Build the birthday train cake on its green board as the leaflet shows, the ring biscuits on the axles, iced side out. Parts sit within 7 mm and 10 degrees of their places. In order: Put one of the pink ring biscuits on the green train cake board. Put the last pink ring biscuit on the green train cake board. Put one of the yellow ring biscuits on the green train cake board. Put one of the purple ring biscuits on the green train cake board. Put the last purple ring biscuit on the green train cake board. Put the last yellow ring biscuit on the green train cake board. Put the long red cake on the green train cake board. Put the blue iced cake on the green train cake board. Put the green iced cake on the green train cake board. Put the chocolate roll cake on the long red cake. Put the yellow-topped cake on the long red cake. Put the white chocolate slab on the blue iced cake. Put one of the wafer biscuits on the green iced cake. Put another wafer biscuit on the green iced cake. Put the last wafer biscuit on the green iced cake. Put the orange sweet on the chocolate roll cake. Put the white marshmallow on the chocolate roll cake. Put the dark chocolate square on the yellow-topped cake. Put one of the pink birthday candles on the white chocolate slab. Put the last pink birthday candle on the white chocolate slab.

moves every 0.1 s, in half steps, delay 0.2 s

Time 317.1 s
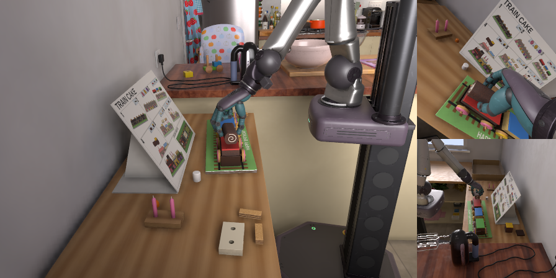C524 R515594481499600500400498494040t516519625i523574626m507574625r490541561l479540555e592473507

R502500501500502500500
hold
hold
hold
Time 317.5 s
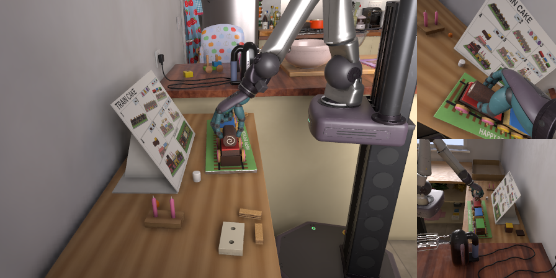C524 R515597482500600500400500501040t516519625i523574626m507574625r490541561l479540555e590473507

hold
R499502504493500500500
R501508506487498501500
R503514507488498499500
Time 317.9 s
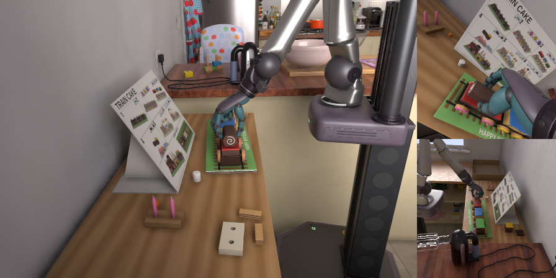C524 R515597482500600500400500500040t516519625i523574626m507574625r490541561l479540555e590473506

R505516503
R503512502
hold
hold
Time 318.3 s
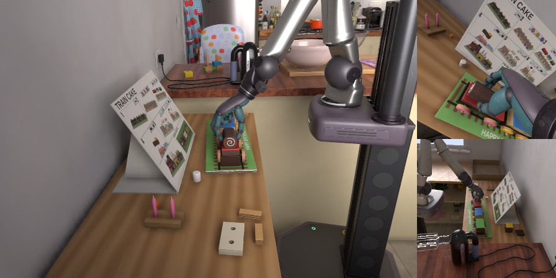C524 R515599482501600495400501499040t516519625i523574626m507574625r490541561l479540555e588474507

hold
hold
hold
hold
